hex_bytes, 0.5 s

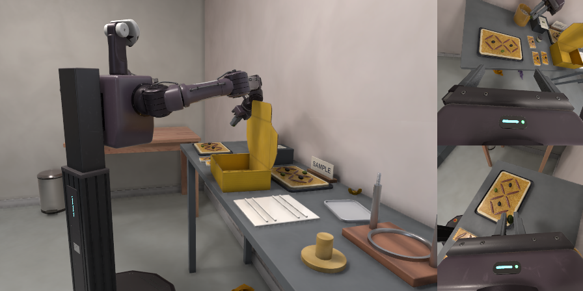R 83 226 1642, -47 71 53, 73 -2 68, 15. L -291 162 1739, 77 62 -12, 9 -31 -95, 110. Base. Camera 394, 0 21 98, 100 -1 0

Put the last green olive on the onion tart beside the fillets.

98A8E2D9577B7F28E1E317FF7F87FC800800800000800800800
